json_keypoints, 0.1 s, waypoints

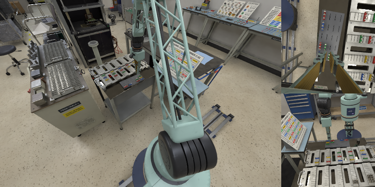R 778 -294 101, 1 1 -100, 100 2 1, 13. Camera 43 167 795, 53 -36 -77, -56 -83 0
{"arm": {"points": [776.0, -294.7, 221.0, 761.2, -294.3, 100.9, 793.8, -293.6, 101.3]}}

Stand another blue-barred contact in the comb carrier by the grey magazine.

{"arm": {"points": [735.7, -319.7, 201.1, 719.1, -320.0, 81.0, 752.3, -319.8, 81.1]}}
